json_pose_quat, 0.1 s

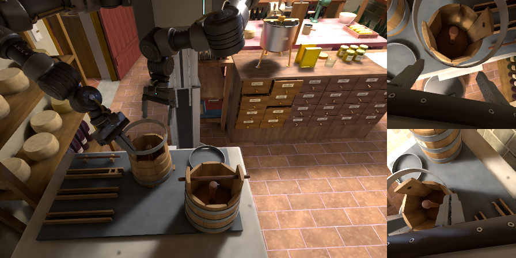R 488 -238 233, 28 45 -85, 85 -53 0, 3. L 340 -144 230, 31 -20 -93, -53 -85 0, 102. Base. Camera 973 -92 774, -71 10 -70, 16 99 -1
{"right": {"position": [0.488, -0.238, 0.233], "rotation": [0.134, -0.840, -0.468, -0.241], "gripper": 0.003}, "left": {"position": [0.340, -0.144, 0.230], "rotation": [0.053, 0.944, -0.273, 0.180], "gripper": 0.102}, "base": [0.000, 0.000, 0.000]}

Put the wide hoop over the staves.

{"right": {"position": [0.488, -0.237, 0.234], "rotation": [0.136, -0.840, -0.467, -0.240], "gripper": 0.000}, "left": {"position": [0.349, -0.149, 0.230], "rotation": [0.052, 0.945, -0.269, 0.180]}}
